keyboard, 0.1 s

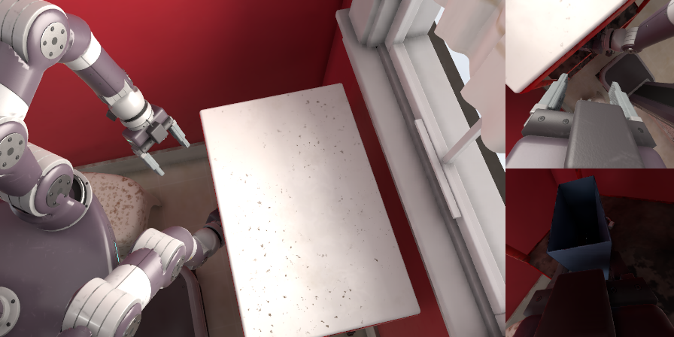R -17 1202 377, 59 47 65, 73 2 -68, 58. L -195 967 430, 37 88 -29, -61 0 -79, 79. Camera 1784, 0 92 38, 100 0 0

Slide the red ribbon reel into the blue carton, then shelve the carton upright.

R> f2 x5
